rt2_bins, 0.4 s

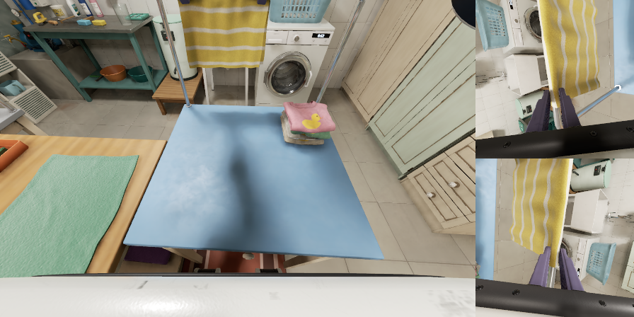R 765 -66 1164, 77 3 -64, 64 -5 77, 19. L 777 150 1164, 76 -10 -64, -65 1 -76, 19. Base. Head 0 52. Camera 146 0 1228, 61 0 -79, 0 -100 0

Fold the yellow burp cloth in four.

0 126 128 130 128 128 128 223 126 128 130 128 128 128 225 128 128 128 128 128
